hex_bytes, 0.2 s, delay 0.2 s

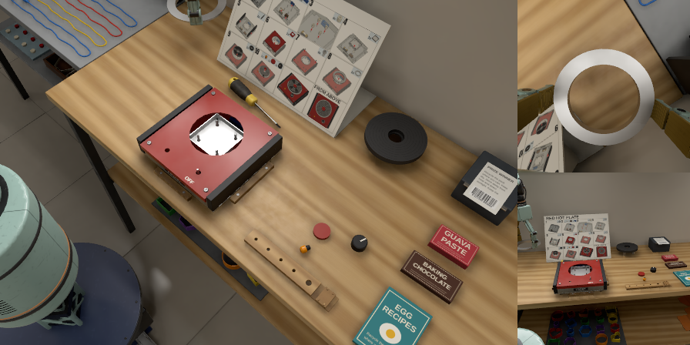R -173 827 1107, 1 100 1, -5 -1 100, 164. Base. Camera 947, 0 84 55, 100 0 0

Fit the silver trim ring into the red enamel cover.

8925377C0800800800234800800800
